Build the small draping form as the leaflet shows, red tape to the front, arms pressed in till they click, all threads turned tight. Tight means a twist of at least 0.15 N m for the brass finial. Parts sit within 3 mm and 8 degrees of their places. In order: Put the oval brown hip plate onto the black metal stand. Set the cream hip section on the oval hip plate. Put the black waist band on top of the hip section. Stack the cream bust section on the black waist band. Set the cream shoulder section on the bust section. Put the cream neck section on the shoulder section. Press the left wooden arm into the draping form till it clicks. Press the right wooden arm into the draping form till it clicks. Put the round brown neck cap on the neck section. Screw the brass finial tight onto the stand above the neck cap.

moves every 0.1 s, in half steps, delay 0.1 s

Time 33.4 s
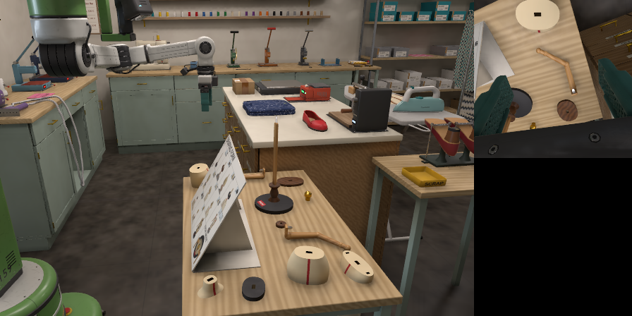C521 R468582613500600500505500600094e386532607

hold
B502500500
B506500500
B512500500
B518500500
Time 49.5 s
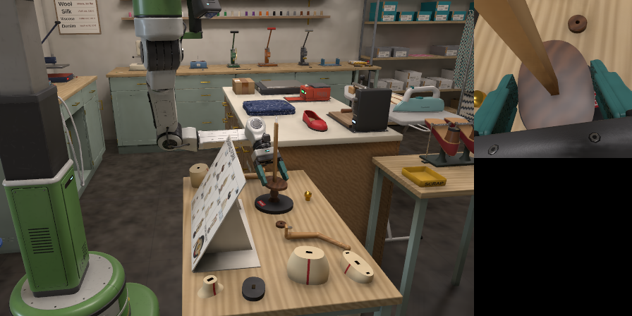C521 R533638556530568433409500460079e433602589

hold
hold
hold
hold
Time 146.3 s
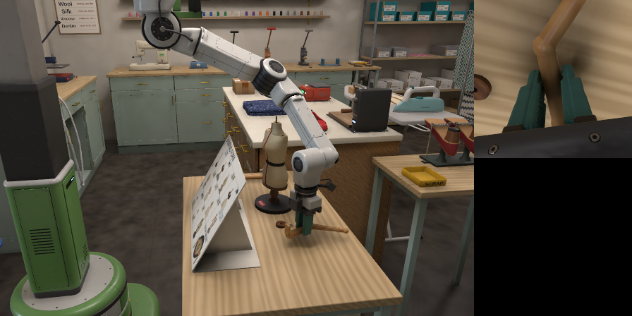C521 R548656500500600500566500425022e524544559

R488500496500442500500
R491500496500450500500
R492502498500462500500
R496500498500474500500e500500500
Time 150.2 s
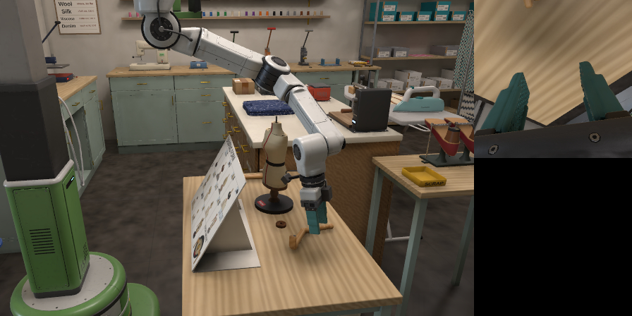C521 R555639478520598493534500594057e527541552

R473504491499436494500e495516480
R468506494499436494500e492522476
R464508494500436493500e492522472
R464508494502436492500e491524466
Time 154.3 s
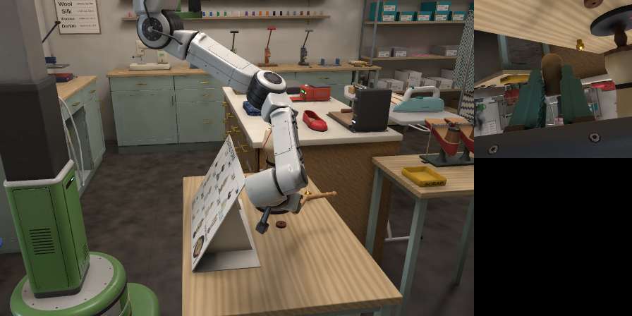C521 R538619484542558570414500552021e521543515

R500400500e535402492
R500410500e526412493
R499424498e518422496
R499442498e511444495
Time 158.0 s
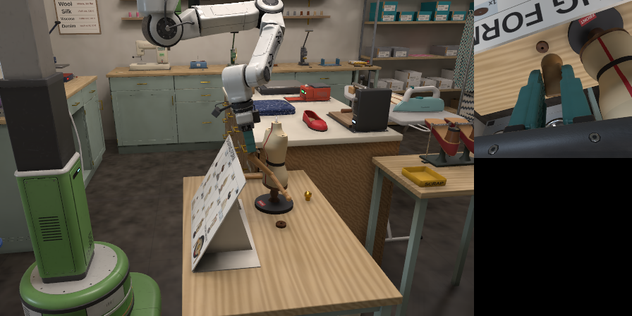C521 R508598534514599499512500599021e523490599

R483488556511550536500e472468546
R494482555514550534500e474496549
R503478557516550533500e478508544
R511472559519552531500e488498519
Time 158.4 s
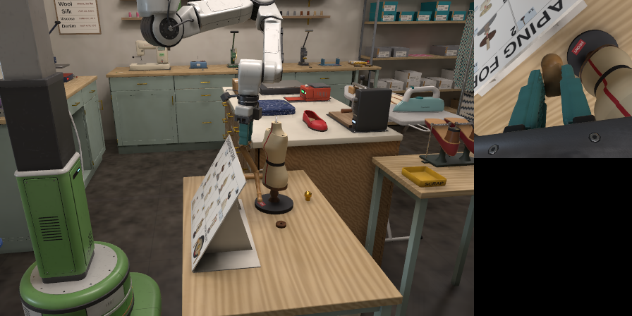C521 R505595546489599506546500589021e517487609

R518470559522552528500e499490498
R525466560526552526500e504502495
R528466560528550525500e509500488
R526468557527546521500
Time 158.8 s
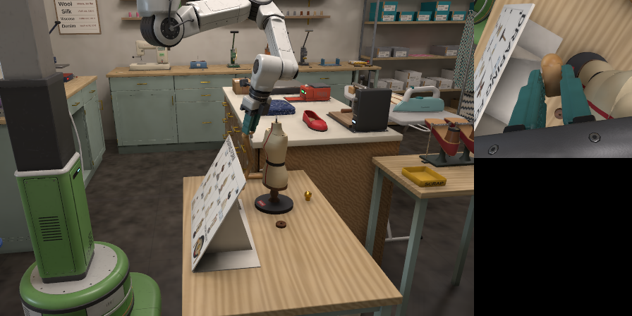C521 R510587561474591533579500562021e518487609

R525472548526540515500e512492478
R519478538520530509500e506506491
R513486525513522506500e504506495
R507492512507512503500
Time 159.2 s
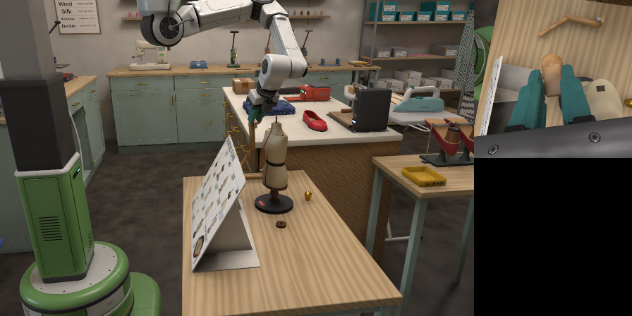C521 R514583569476583551591500542021e519487606

hold
hold
hold
R518502503
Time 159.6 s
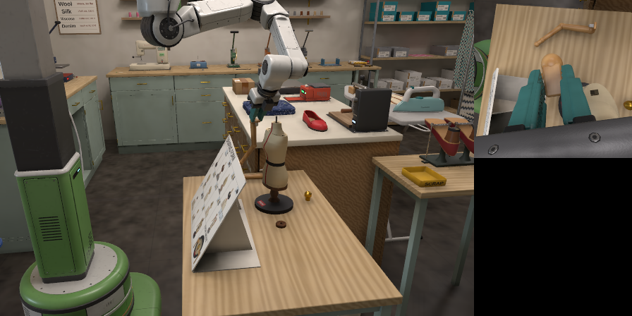C521 R514582569477582553592500540021e519486605

R538504507500502500500
R549504510
R547506508500502500500
R534508505
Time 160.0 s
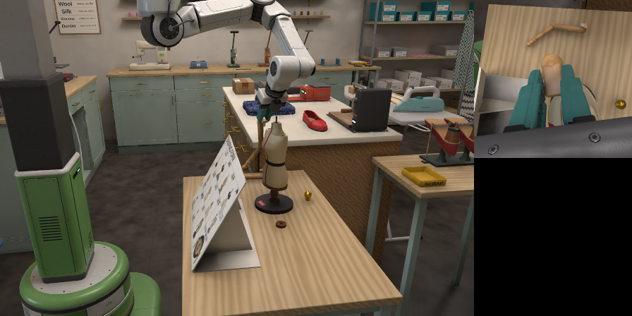C521 R523583571477582553592500539021e520488605

R518512503
R507514503
R501514502e505504492
Re503500493
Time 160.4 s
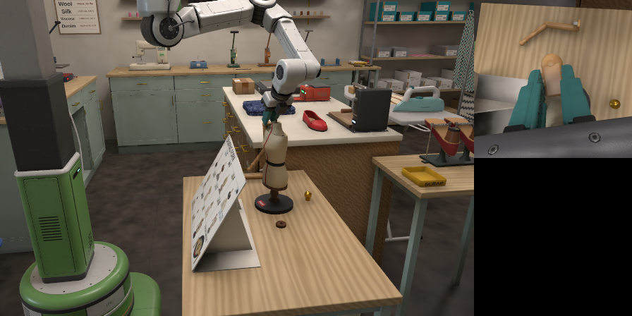C521 R526586572478582553592500539021e520490605

R499502498
hold
hold
hold
hold
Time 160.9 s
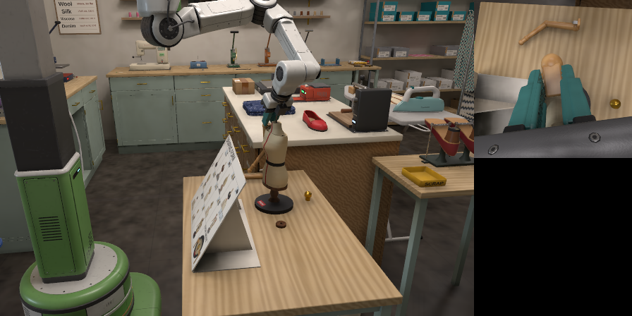C521 R526587571478582553592500539021e520490604

R500508500
R498514501500500500513
R498510501
R500502500
hold
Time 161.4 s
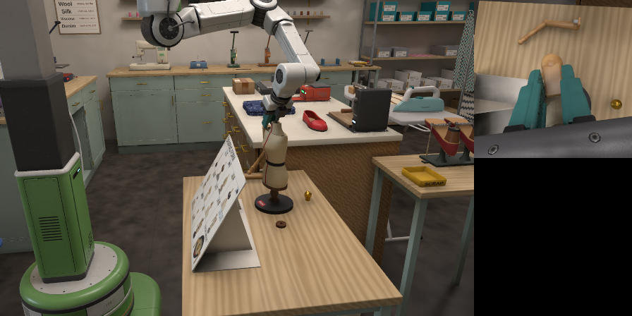C521 R526589571478582553592500539025e521491604

hold
hold
hold
R500488500
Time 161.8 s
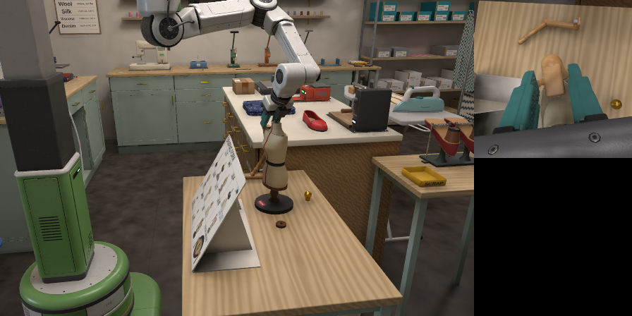C521 R526589571478582553592500539034e521491604

R500480500
R500484500
hold
R500498500
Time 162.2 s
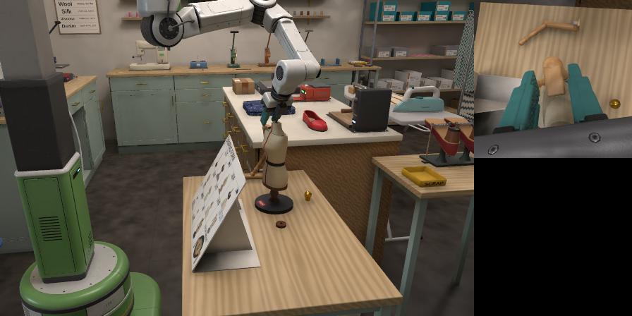C521 R526586572478582553592500539034e520489605

R498498501500500500466
hold
hold
hold
hold
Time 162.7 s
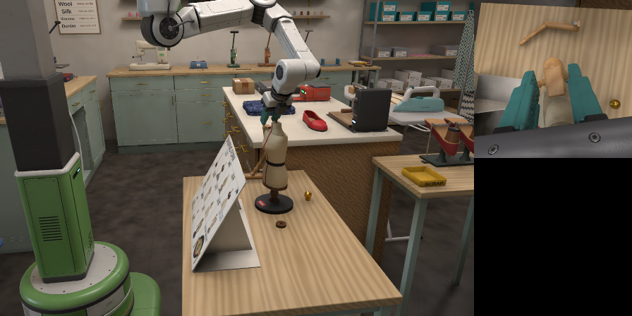C521 R526586572478582553592500539022e520489605

hold
hold
hold
R500500500
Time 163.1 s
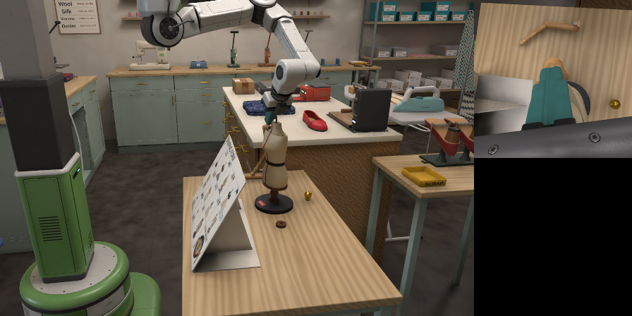C521 R526586572478582553592500539000e520489605

R500508500
R500514500
R498516501
R497518502
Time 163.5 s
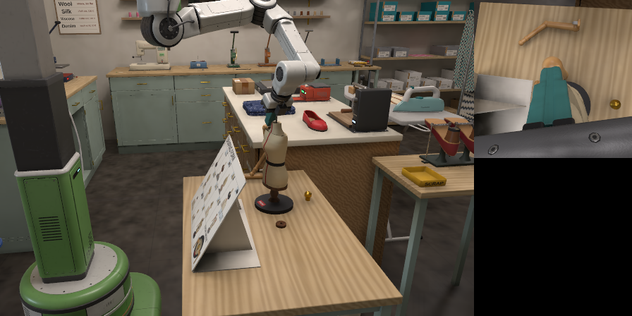C521 R526587572478582553592500539000e520491605

R496524505
R497530507
hold
hold
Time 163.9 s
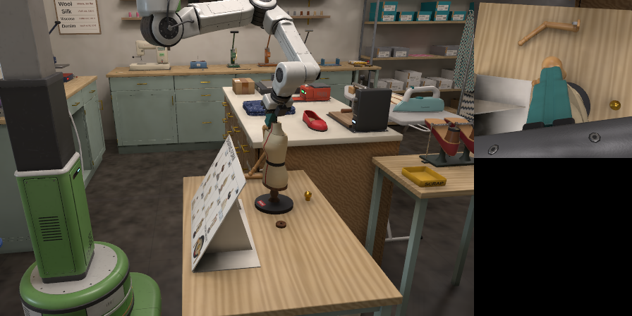C521 R526587572478581554592500539000e521491604

R498518504e499506503
R498508501e501498497
R497498499
R499492498
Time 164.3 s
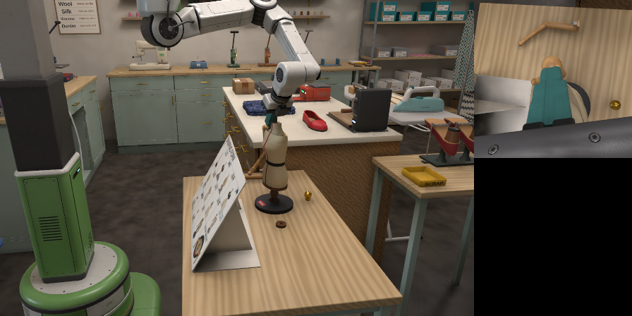C521 R526587572478582553592500539000e521490604

R500492500
R500494500
hold
hold
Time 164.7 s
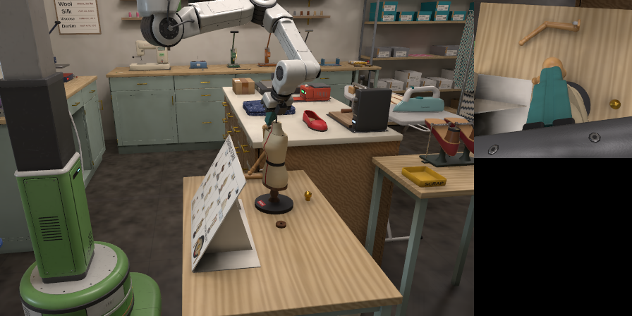C521 R526586572478582553592500539000e520489605

R504480491500500500513
R507458484500500500529
R510442478
R509440476500500500537e496458486
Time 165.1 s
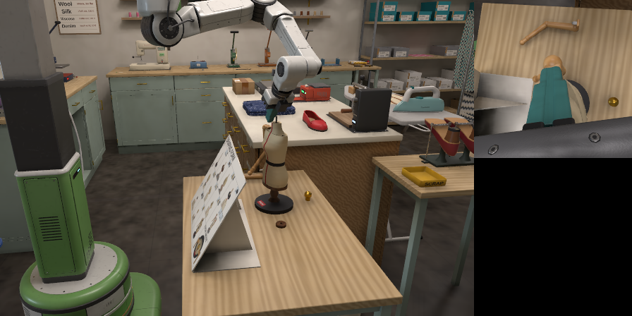C521 R527579569478582553592500539000e520485604

R506450480e497466488
R504464488e497480492
R504482495
hold
